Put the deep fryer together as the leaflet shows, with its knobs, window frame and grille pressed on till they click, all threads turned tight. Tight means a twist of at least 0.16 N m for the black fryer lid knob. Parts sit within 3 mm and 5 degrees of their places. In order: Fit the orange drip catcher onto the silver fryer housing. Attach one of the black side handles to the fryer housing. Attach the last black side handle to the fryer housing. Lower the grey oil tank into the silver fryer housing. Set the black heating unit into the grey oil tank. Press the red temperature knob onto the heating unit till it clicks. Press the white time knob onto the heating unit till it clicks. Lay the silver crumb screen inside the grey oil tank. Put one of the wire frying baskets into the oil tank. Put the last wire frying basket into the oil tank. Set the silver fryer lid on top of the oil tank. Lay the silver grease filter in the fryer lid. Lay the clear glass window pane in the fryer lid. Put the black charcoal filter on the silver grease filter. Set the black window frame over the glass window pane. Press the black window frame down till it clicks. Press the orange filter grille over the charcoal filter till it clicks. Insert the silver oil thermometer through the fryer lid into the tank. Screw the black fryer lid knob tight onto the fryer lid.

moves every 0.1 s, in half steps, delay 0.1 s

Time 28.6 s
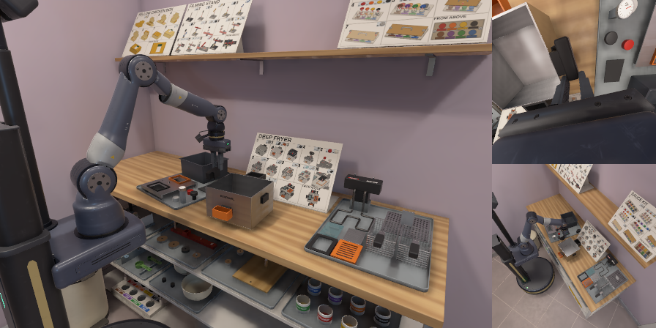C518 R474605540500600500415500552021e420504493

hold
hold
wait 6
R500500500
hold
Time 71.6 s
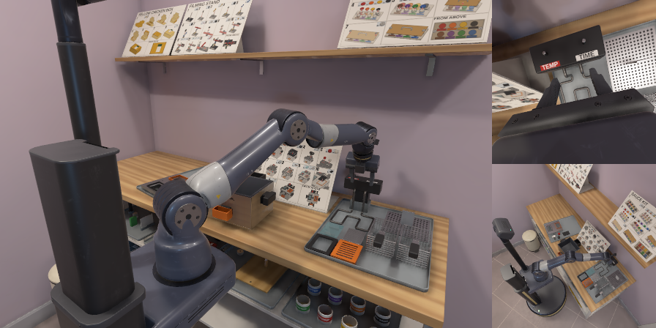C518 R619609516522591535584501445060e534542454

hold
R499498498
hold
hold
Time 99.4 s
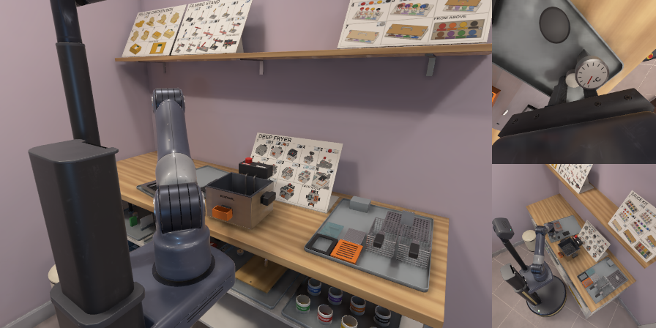C518 R426640545500600500525500403029e444529482

R501440497
R499412498
R502400499
R509394499
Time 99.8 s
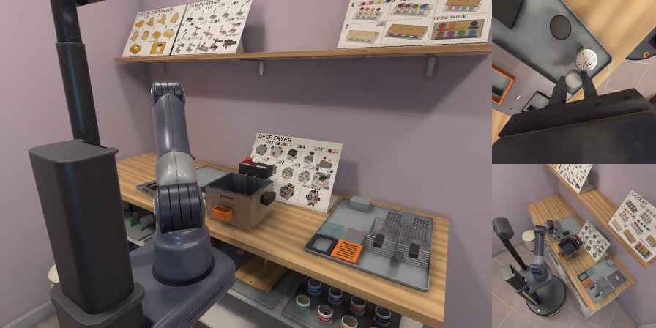C518 R426623545500600500525500403029e446521476

R519396499500498500500
R541410496498492501500
R568424492498488501500
R589444492500486500500
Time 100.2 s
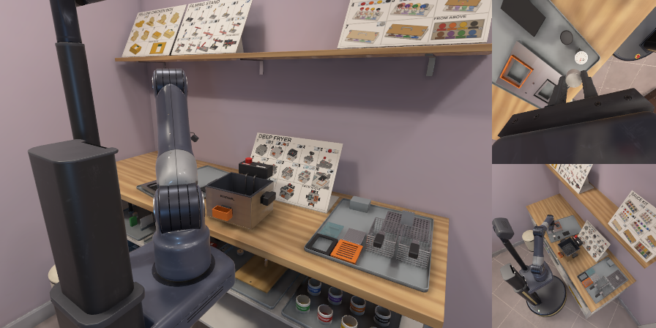C518 R435603544499600500530500405029e452512468

R598460491500484500500
R602470490500482500500
R604472489500482500500
R605470491499482498500
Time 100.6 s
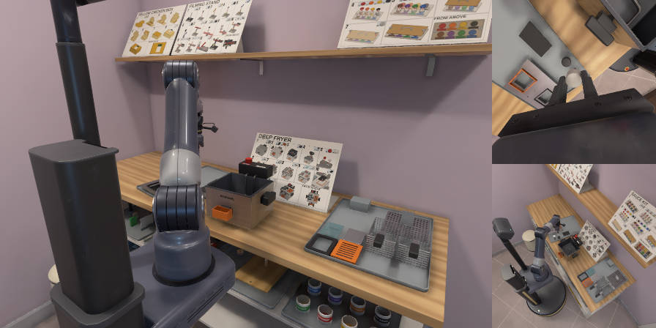C518 R457596543499600500542501409029e461508464

R605470491501482497500
R604472489502482499500
R604472489500482500500
R605472491500482500500
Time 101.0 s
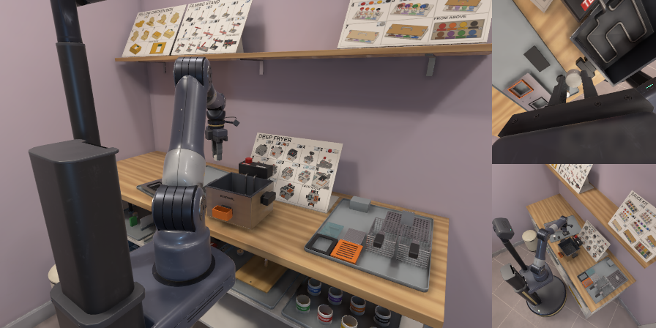C518 R480589541499600501555501416029e470507461

R605472491500482500500
R604470489500482500500
R604472489500482500500
R604472489500482500500
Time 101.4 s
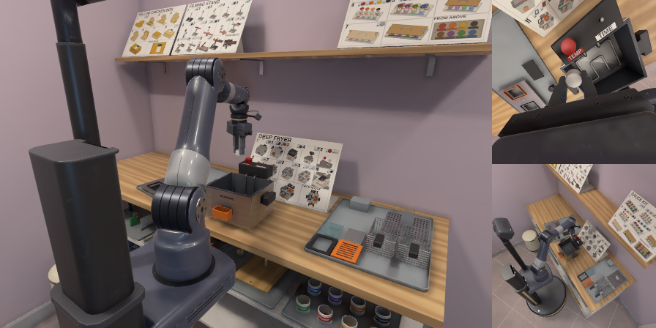C518 R503583539498600501566502425029e479507461

R601476489502482499500
R584500488501484497500
R563524493499488498500
R534540496
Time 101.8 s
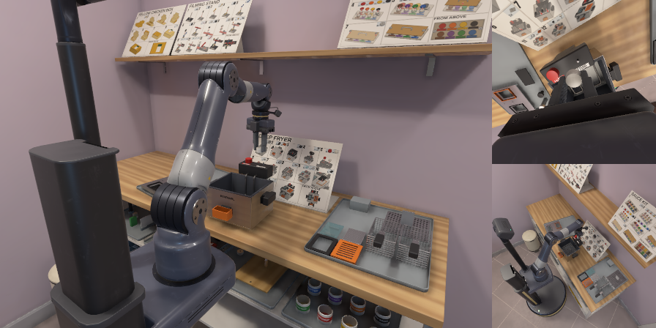C518 R522583537499600500574501433029e487511462

R511542498
R499526496502500499500
R498508497
hold
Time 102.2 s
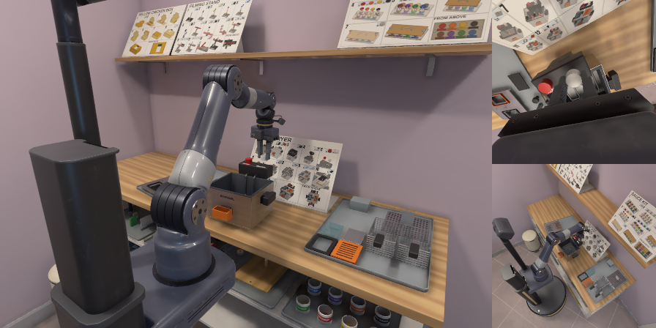C518 R523589537499600501575501434029e488512463

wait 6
R501500497
R501502497
R501504497
R499506498
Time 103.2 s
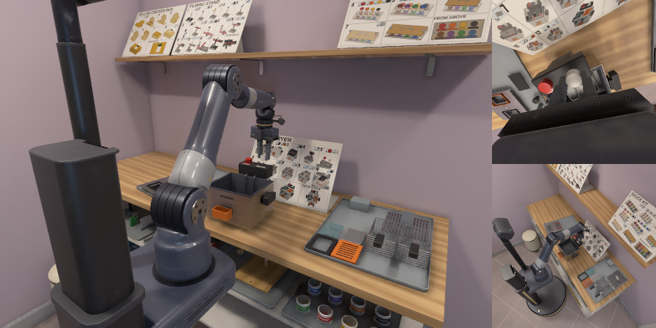C518 R523590537499600501575501433029e488512463

R499506498499500498500
R499506498
R501508497
R501508497
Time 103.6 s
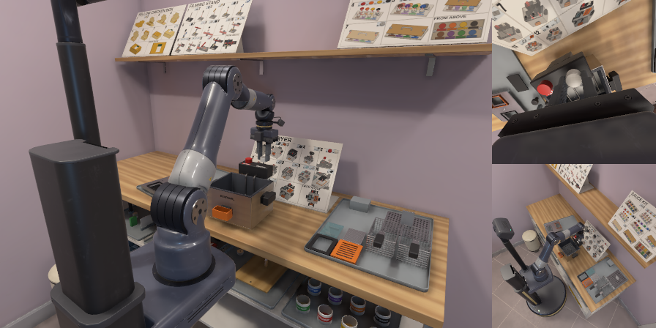C518 R523592537500600500575500433029e488512464

R501508497
R499508498
R501510497
R501508497
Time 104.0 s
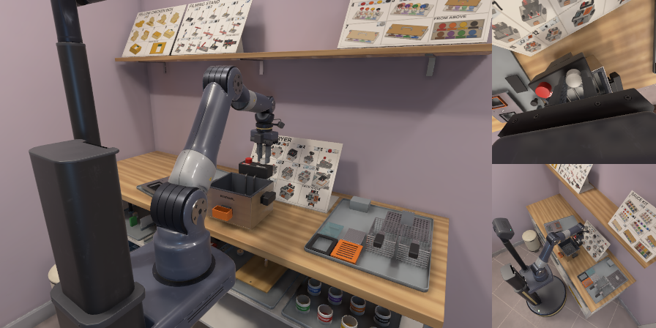C518 R523594537500600500575500433029e488513464

R501508497
R499508498
R499508498
R499514498
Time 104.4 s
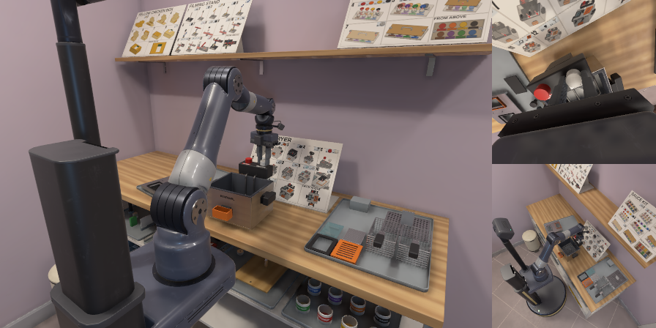C518 R523595537500600501575500433029e488513465

R501518497
R501522497
R501524497
R501528497
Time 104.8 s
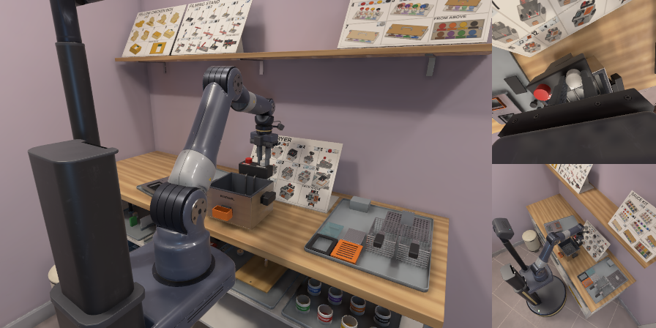C518 R523595537500600501575501433029e489513465

R502500499500500500500
R502498499498500501500
hold
hold
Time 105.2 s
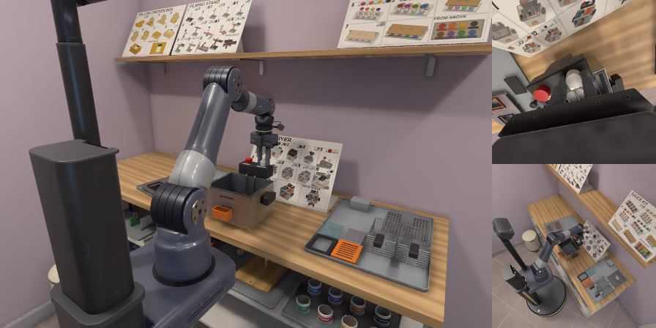C518 R523596537500600501575501434029e489513465

hold
hold
R499498498500500500510
R499498498498500501507
hold
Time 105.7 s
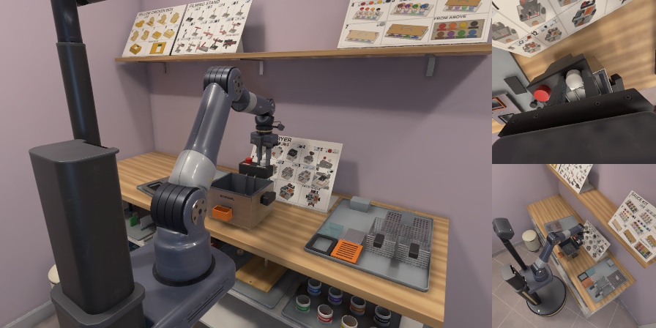C518 R523596538499600500575501434036e489513465

R501498497
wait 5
R498500497
hold
hold
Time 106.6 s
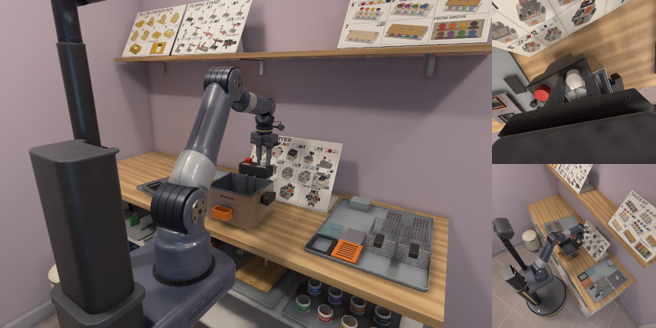C518 R523596537499600500575501434036e489513465

R501494497
R501474497
R500456493
R498450472
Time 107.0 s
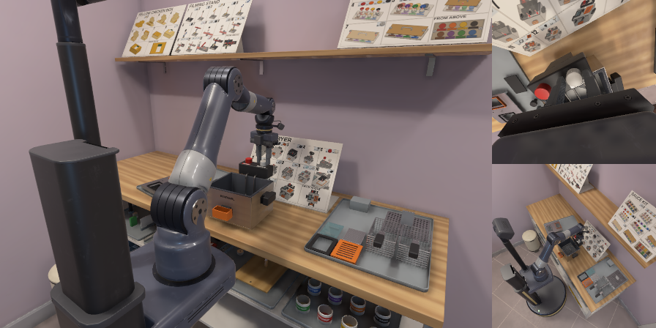C518 R523592537499600500575501434036e488512464

R495456447
R494478424
R493498408
R494506402
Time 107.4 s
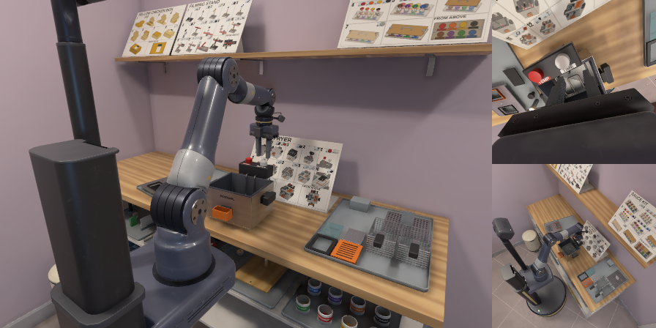C518 R522586525499600500575501434036e484503451

R492510404
R492518418500500500500
R494528431
R497534461
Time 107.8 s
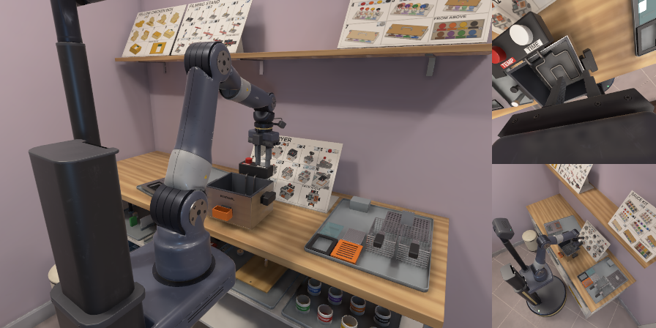C518 R520590506499600501575501434036e480498439

R500536486
R501524497
hold
hold
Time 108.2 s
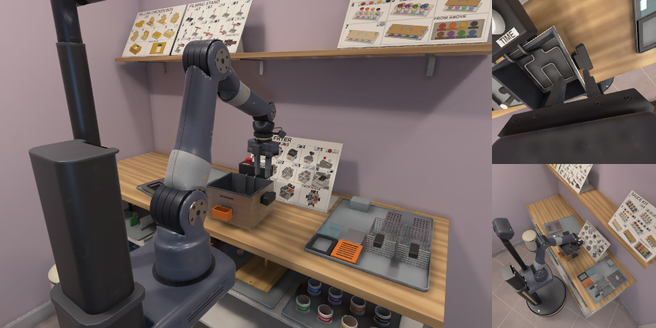C518 R520596502499600500575501434036e481498439

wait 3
R500498500
hold
R500500500
hold
hold
B500497500
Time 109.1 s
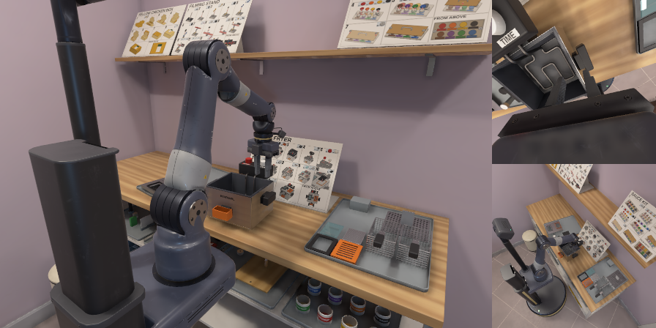C518 R520596502499600500575501434036e481498440

B500490500
B500479500
B499468499
B499458499
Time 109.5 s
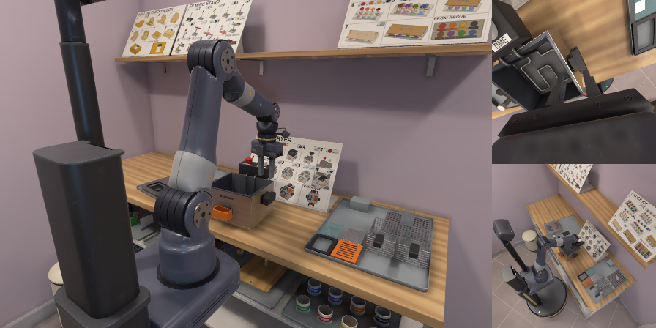C518 R527596498500600500575500433036e488498435

B499451499
B499444498
B499439498
B499436499
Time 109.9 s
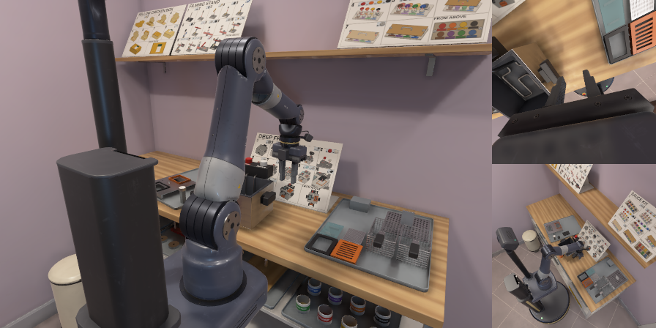C518 R547596483499600500574501433036e508498420

B499435499
B499437498
B499439498
B499444499
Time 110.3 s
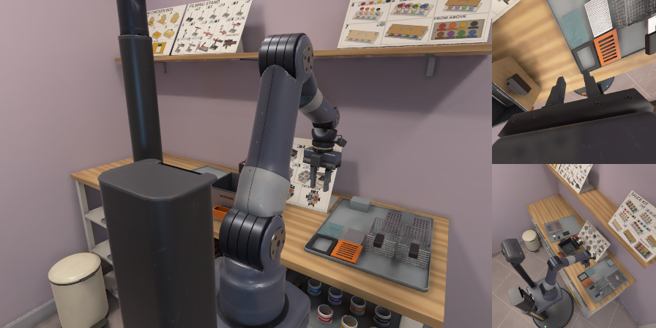C518 R570596466499600500574501433036e531498404

B499451499
B499459499
B499468499
B499478499
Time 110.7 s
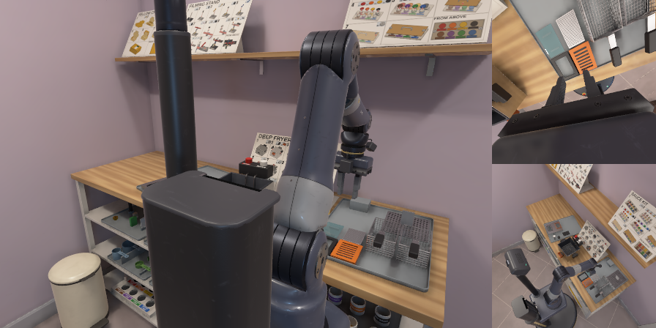C518 R586596455499600500574501433036e546498393

B500490500
hold
hold
hold
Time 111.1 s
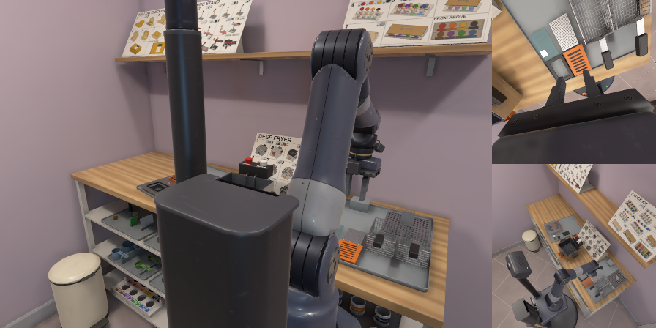C518 R588596454499600500574501433036e548498391

hold
hold
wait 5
R499512488500518497485
R501528477501536492500
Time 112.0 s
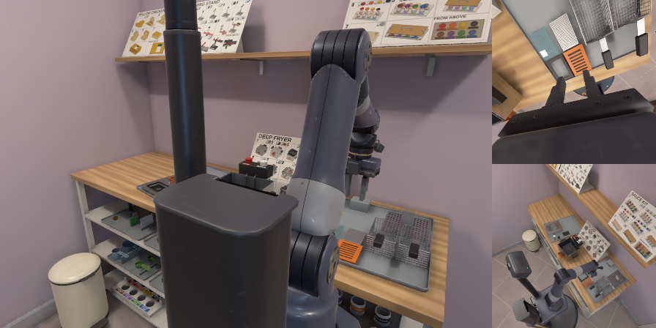C518 R588596453500600500572500431036e548498391

R501540467502554489500
R502550457501568487500
R501554453501572484500
R502554454501572484500
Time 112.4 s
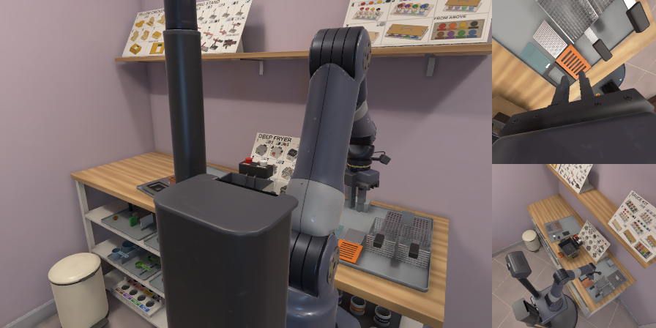C518 R588606446508600499536496407021e547497390

R500554456501574484500
R499554454501574484500
R499552454502572486500
R500550456502570486500
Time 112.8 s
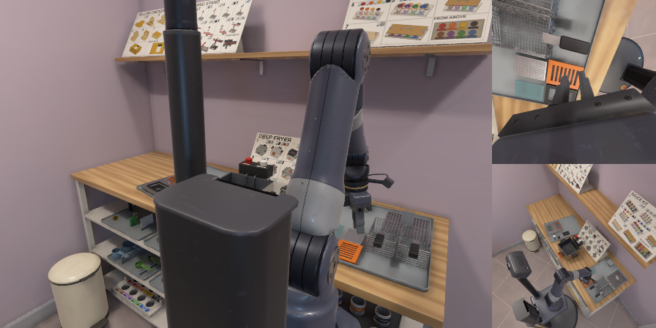C518 R588618436518598492480496402021e549499393

R499540464502556489500
R499526474501538492500
R501512487501520494500
hold
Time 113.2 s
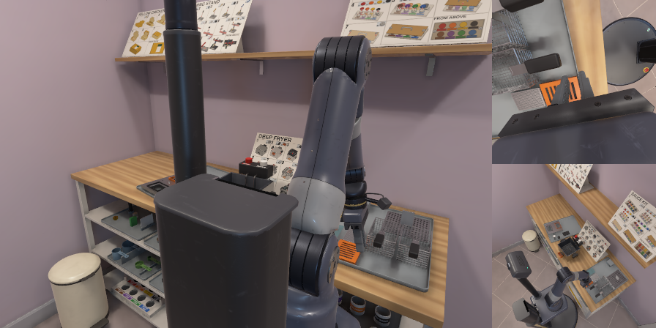C518 R588626429521597486445500416021e551501397

hold
hold
hold
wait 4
R498524494
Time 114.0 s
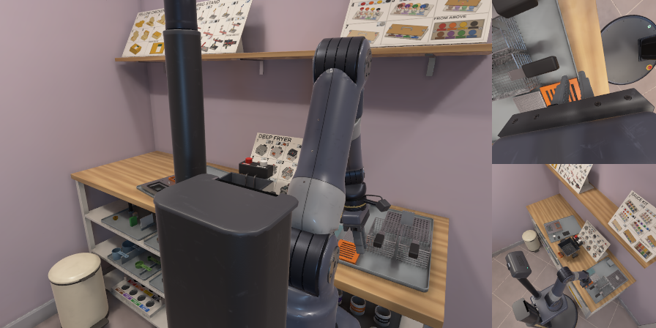C518 R588626429522597486445500417021e551501397

R499548491
R499554496
R499546498
R499536498
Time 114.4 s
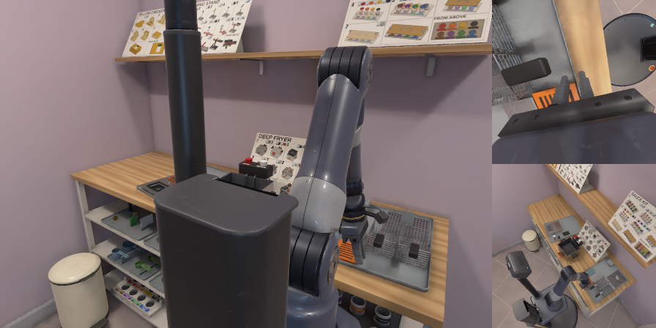C518 R588637428522597486445500417021e556506405

R500526497
R500514497
R499502498
hold
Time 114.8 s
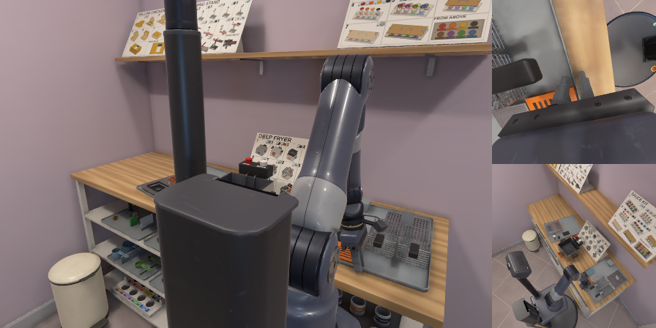C518 R588641428522597486445500417021e557508407

hold
R502500499500500500479
hold
hold
R499498498
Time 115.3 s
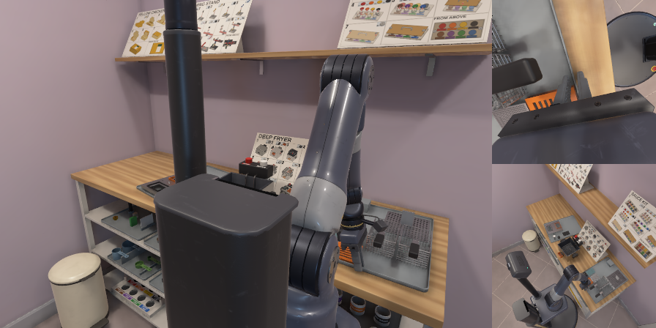C518 R588641428522597486445500417007e557508407

hold
hold
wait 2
R491498487
R481498477
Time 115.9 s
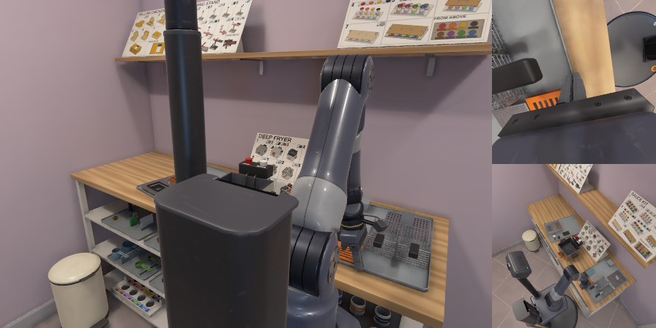C518 R588641428522597486445501417003e557507407

R475498468
R477496467
R479496471
R484496477
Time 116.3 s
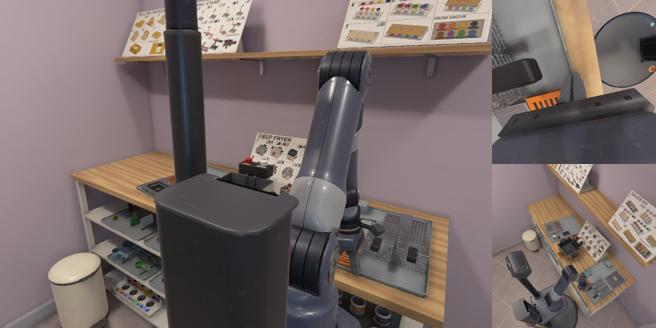C518 R583641422522597486445501417003e555506405

R490496485
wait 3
R499498498500500500500
hold
hold
